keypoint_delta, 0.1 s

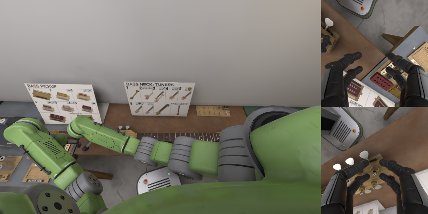R -325 709 215, 4 100 7, -88 0 47, 22, tips 18 -19 147, 18 19 147, -18 19 147, -18 -19 147. L -490 654 156, 1 100 0, -78 0 -63, 55, tips 19 36 147, 18 -36 147, -18 -36 147, -18 35 147. Base. Head -16 57. Camera 788, 0 84 54, 100 0 0

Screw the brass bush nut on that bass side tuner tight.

R508497499503500514486500494t500499500i500501500m500501500r500499500 L500500500504500503497500497i500500500m500500500r500500500
